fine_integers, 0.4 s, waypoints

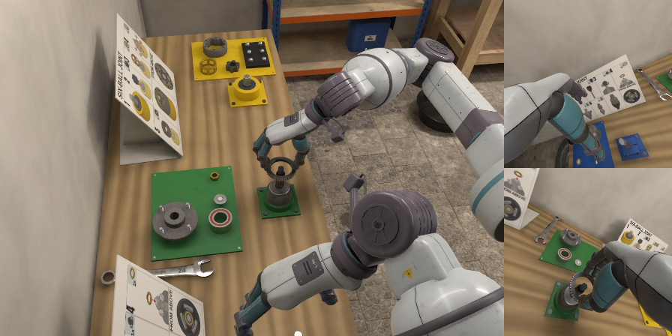R 539 -522 969, 2 0 -100, 92 -38 2, 53, tips 21 22 153, 34 93 155, 8 98 155. L 706 -56 1178, 0 0 -100, -100 0 0, 119, tips 21 14 152, 30 -130 154, 6 -130 154. Base. Camera 857 223 1876, -20 -62 -76, -96 30 1
53921,-52195,96867,26027,17391,266,5341,2094,2185,15313,3429,9337,15469,846,9796,15480,70567,-5622,117812,22217,-22201,-11,11900,2149,1358,15192,2991,-12964,15358,582,-13017,15446,0,0,0

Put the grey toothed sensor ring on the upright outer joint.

54010,-52063,92120,26049,17406,305,3859,2299,4598,14803,3298,8093,15256,817,8567,15181,70552,-5617,117818,22215,-22205,-6,11900,2149,1359,15192,2991,-12964,15358,582,-13017,15446,-4,-14,-1
